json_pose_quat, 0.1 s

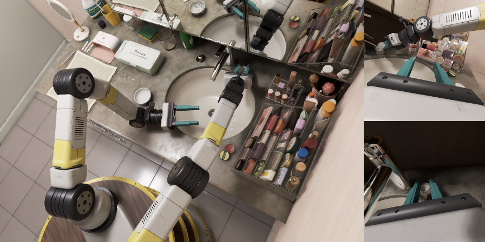R 911 297 854, 65 55 -53, 65 -76 0, 29. L 610 228 894, 79 -61 0, -61 -79 0, 56. Camera 531 -258 1937, 2 44 -90, 80 -54 -25
{"right": {"position": [0.911, 0.297, 0.854], "rotation": [0.166, -0.821, -0.303, -0.454], "gripper": 0.029}, "left": {"position": [0.610, 0.228, 0.894], "rotation": [0.228, 0.670, -0.227, 0.669], "gripper": 0.056}}

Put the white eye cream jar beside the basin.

{"right": {"position": [0.912, 0.298, 0.853], "gripper": 0.050}, "left": {"rotation": [0.228, 0.669, -0.227, 0.670]}}
